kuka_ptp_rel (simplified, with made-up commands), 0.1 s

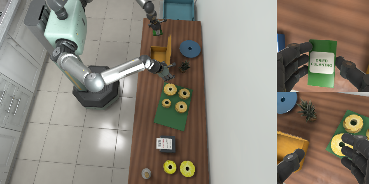R joints 118 43 -116 83 -50 14 -150, 736 -238 257, 49 29 -82, 33 -93 -14, 62, tips 0 -40 145, 23 39 146, 0 39 146, -23 39 146. L joints 107 27 -119 83 -67 -1 -116, 676 226 101, 29 14 -95, 15 -98 -10, 42, tips 0 29 144, 23 -26 146, 0 -31 147, -23 -30 146. Torso joints 677. Base. Camera 574 -806 1333, -3 36 -93, 100 5 -1

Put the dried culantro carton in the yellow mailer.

R: GRIP(62.2)
L: PTP_REL {A1 0.49, A2 -1.95, A3 1.10, A4 0.42, A5 -1.36, A6 0.81, A7 1.17}
L: GRIP(27.2)
